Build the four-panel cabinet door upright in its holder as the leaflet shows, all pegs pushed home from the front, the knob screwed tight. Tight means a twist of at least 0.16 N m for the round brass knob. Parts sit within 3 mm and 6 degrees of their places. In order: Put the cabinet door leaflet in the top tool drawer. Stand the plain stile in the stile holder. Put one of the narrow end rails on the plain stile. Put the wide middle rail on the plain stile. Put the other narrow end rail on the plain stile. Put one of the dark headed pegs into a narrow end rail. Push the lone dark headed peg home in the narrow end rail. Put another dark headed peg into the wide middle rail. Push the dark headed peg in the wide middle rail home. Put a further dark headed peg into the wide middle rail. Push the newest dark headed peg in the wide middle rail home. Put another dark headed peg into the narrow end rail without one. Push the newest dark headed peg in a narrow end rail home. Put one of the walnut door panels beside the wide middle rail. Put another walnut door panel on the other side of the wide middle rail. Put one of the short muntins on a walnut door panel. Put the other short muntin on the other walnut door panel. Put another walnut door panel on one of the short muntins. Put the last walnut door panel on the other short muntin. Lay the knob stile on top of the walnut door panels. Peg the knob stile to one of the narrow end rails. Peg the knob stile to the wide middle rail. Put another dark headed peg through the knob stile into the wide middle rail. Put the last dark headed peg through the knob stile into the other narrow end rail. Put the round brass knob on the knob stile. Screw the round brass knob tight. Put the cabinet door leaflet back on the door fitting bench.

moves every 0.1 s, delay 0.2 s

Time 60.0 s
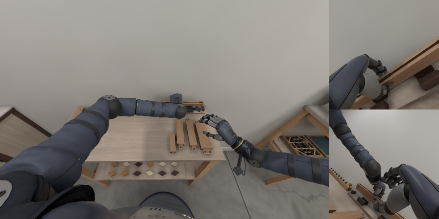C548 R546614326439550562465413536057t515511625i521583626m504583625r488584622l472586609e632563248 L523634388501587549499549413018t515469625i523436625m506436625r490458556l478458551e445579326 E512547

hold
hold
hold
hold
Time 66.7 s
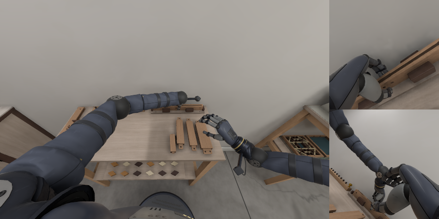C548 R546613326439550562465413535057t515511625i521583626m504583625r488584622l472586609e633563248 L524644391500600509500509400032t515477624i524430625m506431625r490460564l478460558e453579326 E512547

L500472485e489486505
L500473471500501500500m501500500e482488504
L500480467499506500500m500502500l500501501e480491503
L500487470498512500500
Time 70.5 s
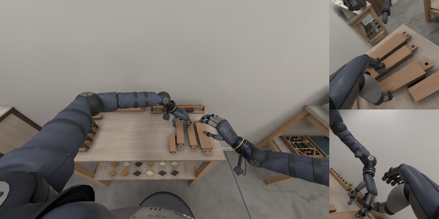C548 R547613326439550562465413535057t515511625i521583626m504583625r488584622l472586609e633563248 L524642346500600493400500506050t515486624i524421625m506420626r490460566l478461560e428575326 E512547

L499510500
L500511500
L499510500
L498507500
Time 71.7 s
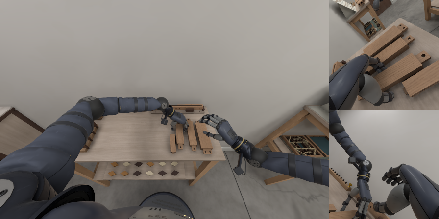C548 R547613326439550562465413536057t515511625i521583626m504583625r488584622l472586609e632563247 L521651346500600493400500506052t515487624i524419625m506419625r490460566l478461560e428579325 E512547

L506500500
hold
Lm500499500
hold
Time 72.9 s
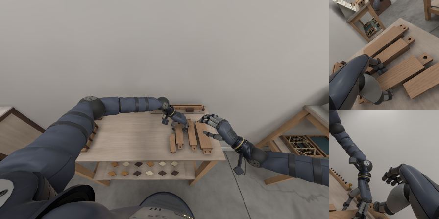C548 R547613326439550562465413536057t515511625i521583626m504583625r488584622l472586609e633563248 L522650346500600493400500506041t515482624i524426625m506426625r490460566l478461560e429579325 E512547

Lt501489498i499504499m500503498r500500498l500499498
Lt501482497i499506499m500505498r500500497l501500497
Lt501482496i499507498m500507497l501499497
L500495500t501482496i499509498m500509497r500500497l501499497
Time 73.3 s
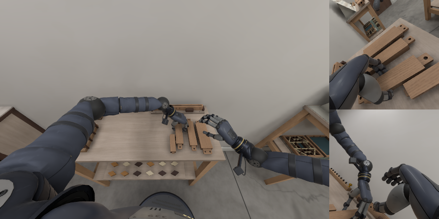C548 R547613326439550562465413536057t515511625i521583626m504583625r488584622l472586609e632563248 L522650346500600493400500506039t515482624i524428626m506428625r490460566l478461559e429579325 E512547

L500487500i499510498r500500497
L499479501503499500500l500500498
L497473501508499499500m499509498r500500497l500500498
L493471504514499499500
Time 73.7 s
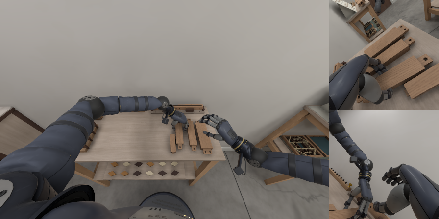C548 R547613326439550562465413536057t515511625i521583626m504583625r488584622l472586609e632563247 L522648346500600493400500506037t515480624i523428625m506429625r490460562l479460555e428578325 E512547

L488472508521499499500r500499497l500499498e479472500
L484473512525498499500
L480474515527498498500
L477476519528498498500t502482497m500508498r500499499l500499498
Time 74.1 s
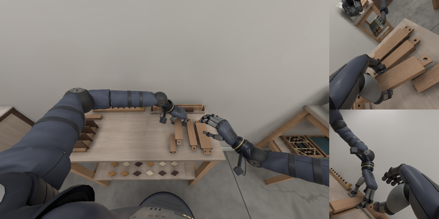C548 R547613326439550562465413535057t515511625i521583626m504583625r488584622l472586609e633563248 L519636349501599515400500504037t515480624i523428625m506429625r490460559l479460553e421568326 E512547

L474478523528498498500
L471480526528498498500
L470482528529498499500r500499499
L469483529529498499500
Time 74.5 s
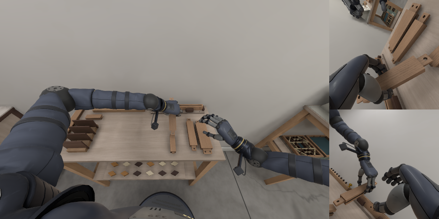C548 R547613326439550562465413535057t515511625i521583626m504583625r488584622l472586609e633563248 L508624361503582558400504501037t515480624i523428625m506429625r490459557l478458551e405567319 E512547

L469484530529498498500
L469484531529498498500
L469484531529498499500
L472485528527498499500
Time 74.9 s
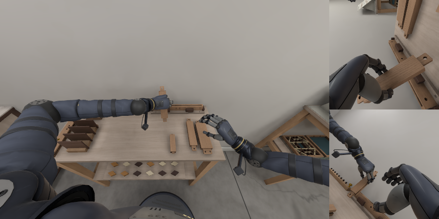C548 R547613326439550562465413535057t515511625i521583626m504583625r488584622l472586609e633563248 L497616373503555584400506500037t515480625i523428625m506429625r490458556l478458550e396574312 E512547

L476486522523498499500
R500500500 L483492516518499499500e498523484
L489500511513499500500e502520489
L494504506507499500500
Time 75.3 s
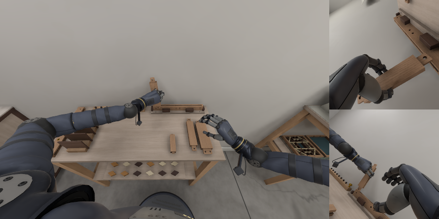C548 R547613326439550562465413536057t515511625i521583626m504583625r488584622l472586609e633563247 L485608386502519598400509500037t515480625i523428625m506429625r490458556l478458550e390585302 E512547

L498502502503500500500
hold
L501499500
hold
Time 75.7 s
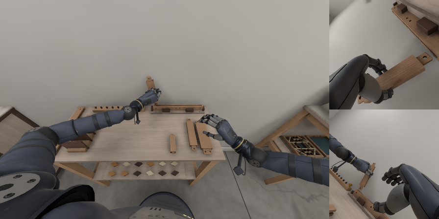C548 R546613326439550562465413536057t515511625i521583626m504583625r488584622l472586609e633563248 L481609389501507600400510500037t515480625i523428625m506429625r490458556l478458550e391591298 E512547

L501502499500499500500
L501505498500498501500
L501506498t500482496r499499500
L501503499
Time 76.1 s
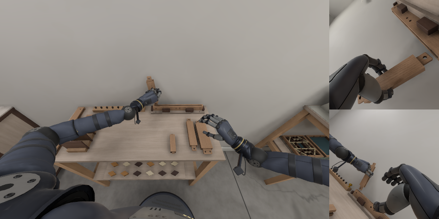C548 R546613326439550562465413536057t515511625i521583626m504583625r488584622l472586609e633563248 L482609389501507600400510500037t515480625i523428625m506429625r490458556l478458550e391591299 E512547

L500502499
L499502500
hold
L499501500
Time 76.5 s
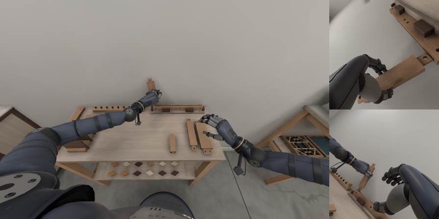C548 R547613326439550562465413536057t515511625i521583626m504583625r488584622l472586609e633563248 L482611389499507600400509499037t515480624i523428625m506429625r490457556l478458550e391592299 E512547

L498500500
L497500500
L499501499500499501500
L502502499500499503500
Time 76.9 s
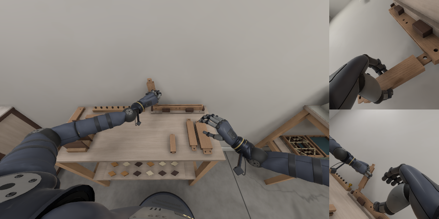C548 R547613326439550562465413536057t515511625i521583626m504583625r488584622l472586609e632563248 L481611389499507600400509499037t515480624i523428625m506429625r490457556l478458550e391593298 E512547

L506502500500500505500
L507503500500500506500
L506503500500500506500
L506504500500500506500
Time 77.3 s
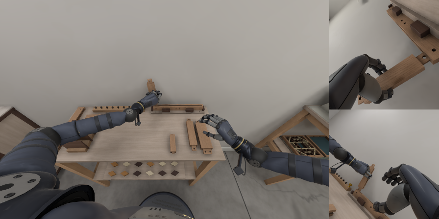C548 R547613326439550562465413535057t515511625i521583626m504583625r488584622l472586609e633563248 L482612389499507600400505498037t515480625i523428625m506429625r490457556l478458550e392592299 E512547

L505503500500500504500
hold
hold
hold
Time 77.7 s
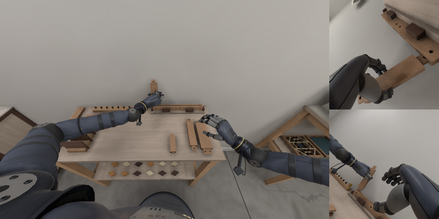C548 R546613326439550562465413536057t515511625i521583626m504583625r488584622l472586609e633563248 L485614389498506600400497498037t515480625i523428625m506429625r490457556l478458550e394590302 E512547

L501504500
L501508501499500500500
L501510501
L500508501499500500500
L500505500
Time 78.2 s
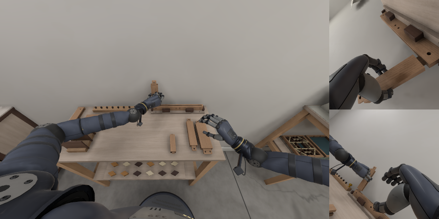C548 R547613326439550562465413536057t515511625i521583626m504583625r488584622l472586609e633563248 L485616389498507600400497498037t515480624i523428625m506429625r490457556l478458550e394591302 E512547

hold
hold
hold
R506495491497503498500 L500501500t500486497i500507499m500506498
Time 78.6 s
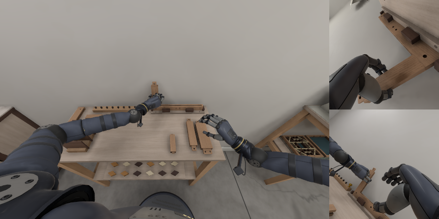C548 R547613326439550562465413535057t515511625i521583626m504583625r488584622l472586609e633563248 L485618389498508600400497498037t515480624i523428625m506429625r490457556l478458550e395592302 E512547

R512491484495506496500 Lt500495500i500502500m500502500
R524490491493509495500 Lt500501500i500499500m500499500
R534494506490511494500 L500501497t501502500i500498500m500498500
R539499524490511493500e503495480 L500501487t500503500i500497500m500497500
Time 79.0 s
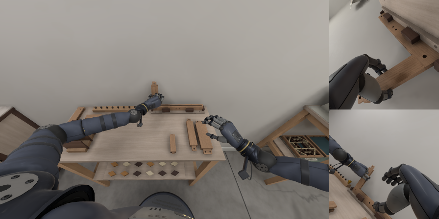C548 R551611322445555563464417542057t515511625i521583626m504583625r488584622l472586609e635561241 L485618389498508600400497498038t514481625i524428626m506428626r490457556l478458550e395592302 E512547

R540503536491511493500e501497496 L501501476499499500500t500504500i500496500m500496500
R539505538492510494500 L510502471493499500500t500507500i500492500m500491500r500502503l500502504
R537504535493509495500 L522503471487500499500t501505500r501503504l500501503
R532503527494508495500 L535506474480500499500r500502506l501502505e517488523
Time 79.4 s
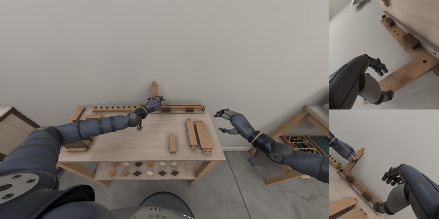C548 R568611333462569562465428559057t515511625i521583626m504583625r488584622l472586609e636558232 L486619382497510599400497497046t514485625i524424626m506424626r490457556l478458551e393592300 E512547

R524501518495507496500 L545510475473500499500t501500500e528485532
R513500509 L550511475470500499500r500500503l500500502
R504500503 L551512474468500499500r500500502l500500502
L551511475468500499500r500500502
